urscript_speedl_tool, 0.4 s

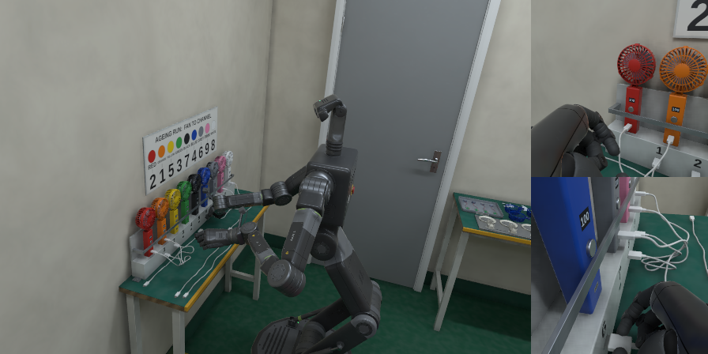R -233 993 1814, -54 81 22, 42 3 91, 4, tips 15 33 106, 19 60 108, 7 45 63, -10 43 56, -22 42 51. L -196 860 1369, -54 66 52, 83 34 43, 9, tips 17 -30 107, 18 -65 108, 7 -44 74, -10 -40 66, -21 -39 59. Base. Camera 1023, 3 38 92, 100 -7 0

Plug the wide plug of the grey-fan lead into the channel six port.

speedl(in_tool([0.004, -0.001, 0.004, -0.01, 0.01, 0.02]), a=5) # right
rq_move(255) # right
set_thumb([0.000, 0.000, 0.000]) # right
set_index([0.000, 0.000, 0.000]) # right
set_middle([0.000, 0.000, 0.000]) # right
set_ring([0.000, 0.000, 0.000]) # right
set_little([0.000, 0.000, 0.000]) # right
speedl(in_tool([0.000, 0.000, 0.001, 0.00, 0.00, 0.00]), a=5) # left
rq_move(231) # left
set_thumb([0.000, 0.000, 0.000]) # left
set_index([0.000, 0.000, 0.000]) # left
set_middle([0.000, 0.000, 0.000]) # left
set_ring([0.000, 0.000, 0.000]) # left
set_little([0.000, 0.000, 0.000]) # left
set_base([0.000, 0.000, 0.000])
